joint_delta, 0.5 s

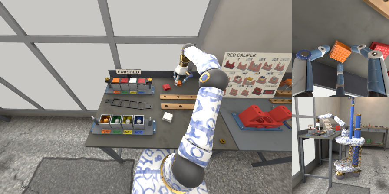R joints 27 50 36 58 -28 79 -81, 640 -107 890, -1 -1 -100, 9 100 -1, 64, tips 0 -40 146, 35 20 146, -35 20 147. Torso joints 420. Base. Head 0 50. Camera 17 151 1440, 64 0 -77, 0 -100 0

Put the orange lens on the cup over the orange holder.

R504499500514498483498483t500510500i493496500m509495500 B500500500
